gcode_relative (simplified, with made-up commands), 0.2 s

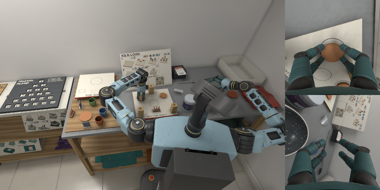R 563 -231 185, 57 65 -50, 33 37 87, 32, tips 18 -24 131, 19 24 131, -19 25 131, -19 -24 131. L 519 266 32, -1 1 -100, 100 0 -1, 35, tips 19 25 131, 19 -27 131, -19 -30 131, -19 29 131. Base. Camera -321 182 918, 70 6 -72, 11 -99 2

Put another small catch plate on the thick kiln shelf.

T1 G91 G1 X-0.4 Y0.3 Z0.3 A0.0 B0.0 C0.0 S32.0
T2 G91 G1 X0.4 Y0.2 Z-0.2 A0.0 B0.0 C0.0 S20.4
